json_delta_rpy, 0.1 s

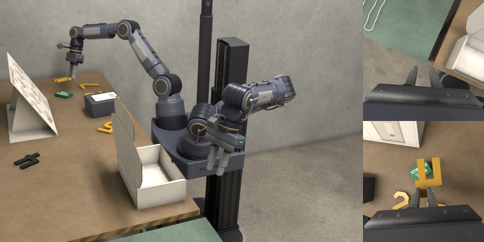R 444 -601 90, 25 24 -94, 31 -94 -15, 17. L 205 603 181, 32 12 -94, 34 -94 0, 30. Base. Camera 708 1549 844, -34 -83 -43, -93 37 2

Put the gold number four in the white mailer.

{"right": {"position": {"x": -4.8, "y": -1.4, "z": 12.9}, "rotation": {"roll": -2.7, "pitch": -0.7, "yaw": -0.2}, "grip": 0.00}}
